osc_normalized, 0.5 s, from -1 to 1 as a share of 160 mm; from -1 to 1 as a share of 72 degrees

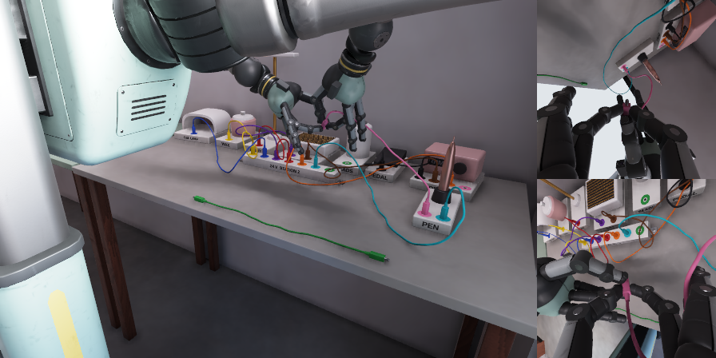R 482 -211 993, 30 45 -84, 4 -89 -46, 4, tips 0 -12 143, 23 90 139, 0 10 146, -23 89 140. L 492 -191 983, 1 -88 -47, 77 -29 57, 6, tips 0 13 144, 23 -78 145, 0 -12 147, -23 -88 141. Base. Camera -255 -529 1180, 77 50 -39, 54 -84 -1

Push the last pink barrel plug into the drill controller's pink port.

[0.000, 0.000, 0.000, 0.000, 0.000, 0.000, 1.00, 0.000, 0.000, 0.000, 0.000, 0.009, -0.001, 0.000, 0.000, 0.000, 0.000, -0.041, 0.020, 0.000, 0.000, 0.000, 0.000, 0.000, 0.000, 0.84, 0.000, 0.057, 0.021, 0.000, 0.000, 0.000, 0.000, -0.068, 0.022, 0.000, 0.007, 0.004, 0.000, 0.000, 0.000]
